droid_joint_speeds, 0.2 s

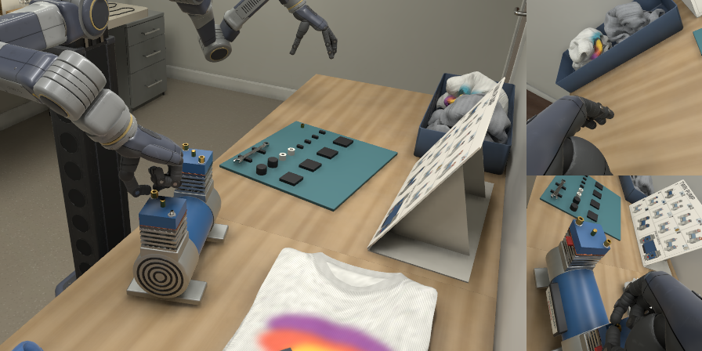R joints 84 86 -82 69 119 -87 -75, 424 -466 977, -1 0 -100, 50 87 0, 0, tips 17 35 106, 19 54 109, 6 45 69, -10 42 62, -21 40 56. L joints 93 47 -51 116 50 -98 5, 373 448 975, 0 0 -100, -97 -26 0, 96, tips 15 12 123, 21 -106 124, 4 -106 125, -13 -107 122, -28 -104 102. Torso joints 556. Base. Camera 858 -1070 1425, -33 81 -49, 91 40 5

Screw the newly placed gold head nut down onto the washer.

[0.01, 0.00, 0.00, 0.01, 0.00, 0.00, 0.00, 0.96, 0.000, -0.027, 0.005, -0.004, 0.035, 0.007, 0.000, 0.000, 0.000, 0.000, 0.000, 0.000, 0.000, 0.000, 0.000, 0.01, 0.00, 0.00, 0.00, 0.00, 0.00, -0.01, 0.00, 0.000, 0.000, 0.000, 0.000, 0.000, 0.000, 0.000, 0.000, 0.000, 0.000, 0.000, 0.000, 0.000, 0.000, 0.000, 0.000, 0.000, 0.000, 0.00]
